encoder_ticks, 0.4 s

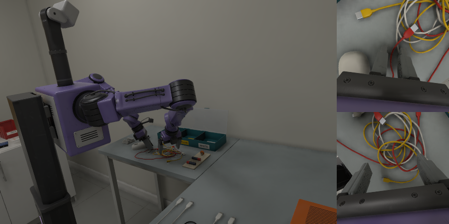R joints 99 45 53 110 85 38 -27, 467 -96 58, 12 44 -89, 97 -26 0, 93. L joints 100 32 48 115 42 46 54, 457 71 28, 33 -24 -92, -59 -81 0, 24. Torso joints 761. Base. Camera -226 -1012 573, 59 76 -26, 76 -64 -12
3180,2557,2652,3303,3011,2486,1746,93,3189,2408,2591,3360,2527,2574,2665,24,761,0,0,2048

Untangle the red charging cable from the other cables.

3179,2557,2653,3302,3012,2486,1745,93,3177,2404,2590,3350,2516,2570,2672,24,761,0,0,2048
